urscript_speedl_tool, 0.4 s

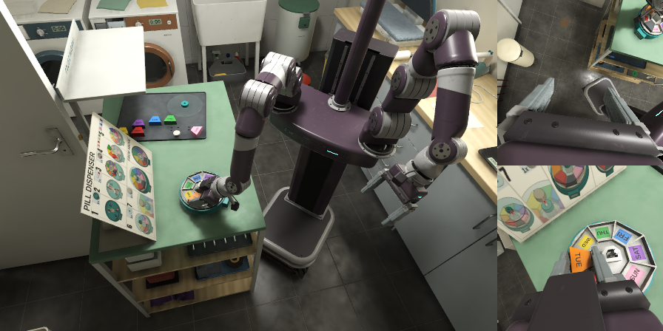R -153 939 587, -68 71 20, 27 0 96, 44. L 382 702 423, -42 90 -12, -31 -1 95, 94. Base. Camera 1009, 3 79 62, 100 -4 0

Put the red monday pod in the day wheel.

speedl(in_tool([0.088, 0.023, -0.048, 0.01, 0.00, -0.01]), a=5) # right
rq_move(136) # right
speedl(in_tool([0.000, 0.000, 0.000, 0.00, 0.00, 0.00]), a=5) # left
rq_move(0) # left
set_base([0.000, 0.000, 0.000])
